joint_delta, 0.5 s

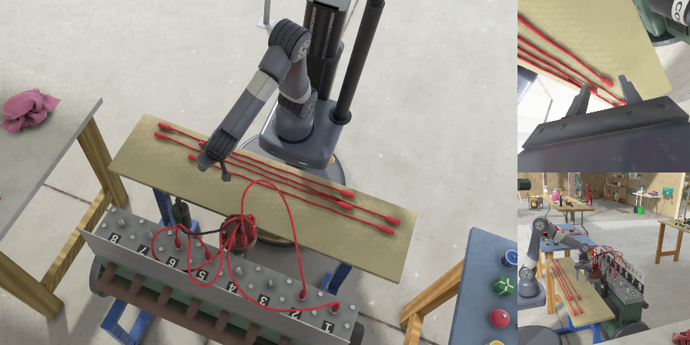R joints 16 22 93 -22 71 -71, 407 -182 102, -16 -32 -93, 89 -45 0, 55. Torso joints 375. Base. Camera 1100 217 1419, -47 -15 -87, -37 93 4

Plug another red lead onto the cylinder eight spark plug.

R470494609288414536500 B500500500
